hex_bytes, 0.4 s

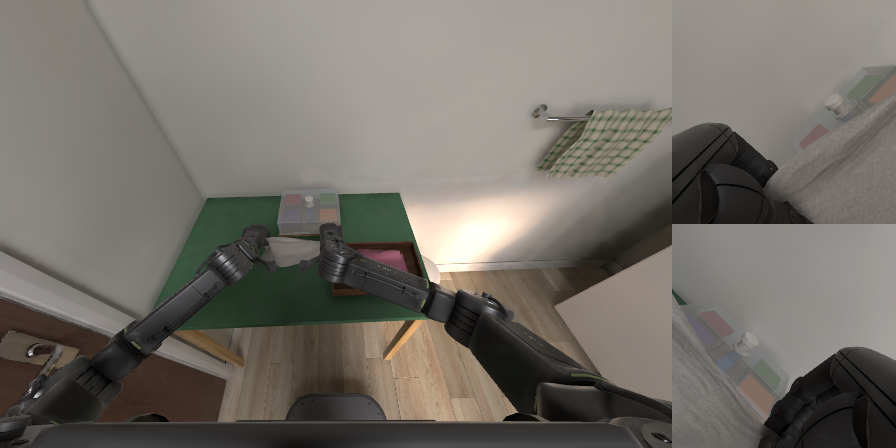R -28 551 413, -1 93 38, -12 -37 92, 0, tips 15 33 102, 18 44 104, 6 39 106, -10 38 102, -24 40 92. L -210 550 408, -1 93 38, -6 38 -92, 0, tips 11 -35 106, 19 -44 106, 1 -42 107, -11 -38 102, -24 -40 92. Base. Head 0 49. Camera 719, 0 75 66, 100 0 0

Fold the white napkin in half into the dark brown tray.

6BF82D819800800800FFF80080080080080080080080080080080080080080080092C7A7819800800800FFF800800800800800800800800800800800800800800800800800800800800
